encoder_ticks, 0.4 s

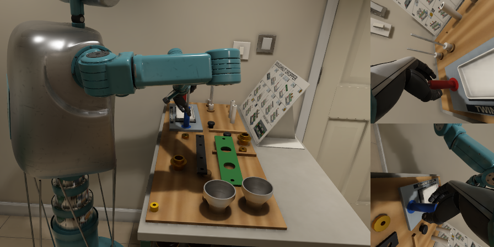R joints 105 29 -112 119 45 -42 21, 466 -8 95, 49 -7 -87, 11 99 -2, 34, tips 16 22 125, 21 71 125, 4 72 126. L joints 52 11 -34 94 -7 -104 16, 590 210 98, -1 45 -89, -100 -2 0, 34, tips 15 -22 124, 21 -71 125, 4 -71 125. Torso joints 300. Base. Camera -124 -943 532, 49 77 -41, 86 -51 7
3247,2373,777,3404,2556,1572,2283,34,16,22,125,21,71,125,4,72,126,2642,2177,1664,3118,1974,869,2225,34,15,-22,124,21,-71,125,4,-71,125,300,0,0,2048

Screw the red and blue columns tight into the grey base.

3412,2327,562,3323,2976,1930,1807,34,15,22,125,21,71,126,4,72,126,2677,2122,1659,3018,1888,810,2329,34,15,-23,124,21,-72,125,4,-71,125,301,0,0,2048
